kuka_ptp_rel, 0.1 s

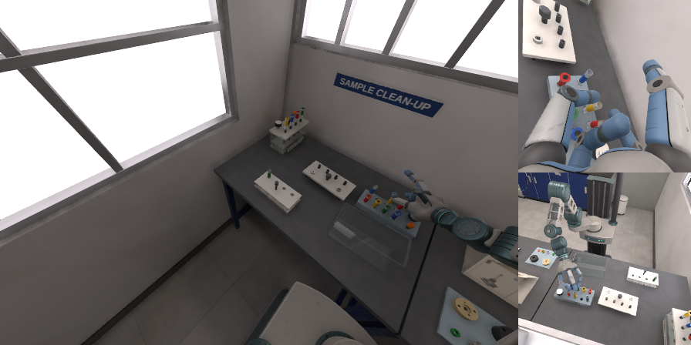R joints 51 -52 26 119 -32 -12 59, 670 43 146, 65 51 -56, 62 -79 0, 30, tips 0 -24 158, 94 0 158, 0 24 158, 24 0 98. Torso joints 584. Base. Camera -2 215 733, 49 44 -76, 67 -74 0

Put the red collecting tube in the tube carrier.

PTP_REL {A1 0.44, A2 1.06, A3 1.42, A4 -1.38, A5 -1.06, A6 0.64, A7 -1.06}
